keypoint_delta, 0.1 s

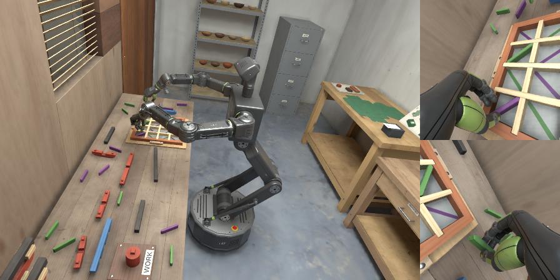R -304 893 1748, -8 97 24, -94 1 -35, 6, tips 15 35 125, 24 56 126, 7 56 126, -10 42 57, -22 41 53. L -301 910 1425, 1 100 0, 72 -1 -69, 16, tips 15 -31 125, 24 -62 125, 7 -62 125, -10 -42 60, -22 -40 54. Base. Camera 984, 8 54 83, 99 -14 0

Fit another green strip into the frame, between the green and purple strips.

R505501437485499499498499499t501510497i499497499m499496498r500499500l500500500 L501481469504500497498500503t500501500i500500500m500500500r500501502l501501504 B500500500
